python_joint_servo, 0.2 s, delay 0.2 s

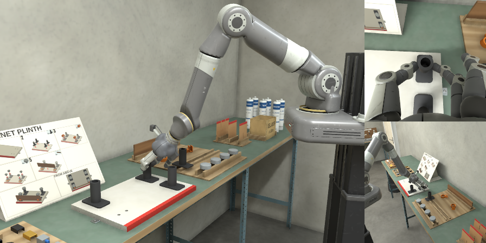R joints -21 53 -14 112 50 -26 92, 700 -17 75, 60 -30 -74, -44 -90 1, 31, tips 0 -28 174, 30 95 176, 0 26 177, -30 95 176. Torso joints 918. Base. Camera 364 1284 535, 15 -97 -20, -99 -15 1
arm.servo_j([-0.358, 0.922, -0.252, 1.949, 0.871, -0.448, 1.603])
arm.gripper.move(0.031)
arm.move_thumb(0.000, -0.028, 0.174)
arm.move_index(0.030, 0.095, 0.176)
arm.move_middle(0.000, 0.026, 0.177)
arm.move_ring(-0.030, 0.095, 0.176)
torso.move(0.918)
base.move(0.000, 0.000, 0.000)

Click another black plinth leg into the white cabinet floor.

arm.servo_j([-0.357, 0.922, -0.252, 1.946, 0.869, -0.448, 1.603])
arm.gripper.move(0.077)
arm.move_thumb(0.000, -0.053, 0.176)
arm.move_index(0.030, 0.114, 0.165)
arm.move_middle(0.000, 0.051, 0.178)
arm.move_ring(-0.030, 0.116, 0.165)
